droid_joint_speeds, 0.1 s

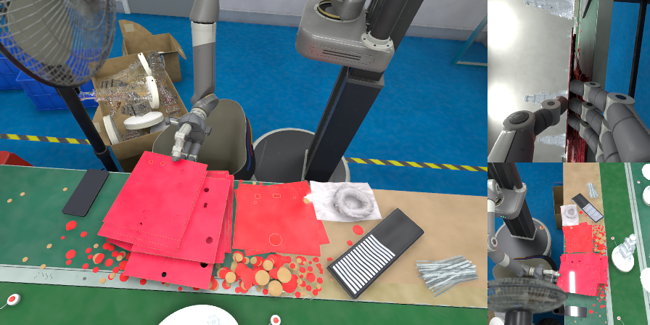R joints -16 87 17 92 -49 -87 -158, 436 519 792, -3 100 0, 0 0 -100, 0, tips 0 -13 177, 30 9 179, 0 9 179, -30 9 179. Torso joints 796. Camera 148 969 1450, 10 -60 -80, -97 -25 6

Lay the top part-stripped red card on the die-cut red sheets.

[0.03, -0.08, 0.00, 0.12, 0.01, -0.01, -0.03, 1.00, 0.000, 0.051, -0.029, 0.000, -0.023, -0.009, 0.000, -0.023, -0.009, 0.000, -0.022, -0.010, 0.000]
